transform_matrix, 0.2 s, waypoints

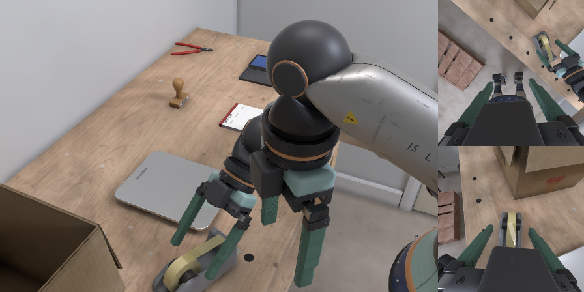R 474 -232 948, 62 26 -74, 39 -92 0, 80. L 406 -61 1152, 0 0 -100, 0 -100 0, 80. Camera 575 220 1556, -24 -74 -63, -95 32 -1
right matrix: 0.684 0.388 0.618 0.474 0.287 -0.922 0.260 -0.232 0.670 -0.001 -0.742 0.948; gripper: 0.080
left matrix: 1.000 0.001 0.000 0.406 0.001 -1.000 0.000 -0.061 0.000 0.000 -1.000 1.152; gripper: 0.080

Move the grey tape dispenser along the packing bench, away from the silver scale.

right matrix: 0.685 0.389 0.616 0.459 0.288 -0.921 0.261 -0.239 0.669 -0.001 -0.743 0.986
left matrix: 1.000 0.000 0.001 0.406 0.000 -1.000 0.000 -0.061 0.001 0.000 -1.000 1.152
